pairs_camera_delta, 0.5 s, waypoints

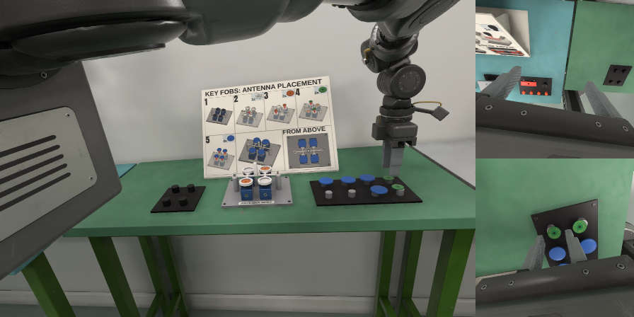R 383 21 635, 12 92 36, -12 38 -92, 36. L -551 -231 782, 12 92 36, 95 -1 -30, 110. Base. Camera 348, -12 -92 -36

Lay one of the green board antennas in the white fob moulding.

R: position x=+1 y=+19 z=+10 rotation rx=+0.0 ry=+0.1 rz=-0.1 | L: position x=+0 y=+0 z=+0 rotation rx=+0.1 ry=+0.0 rz=+0.0 | base forward=+0 left=+0 turn_left=+0.0
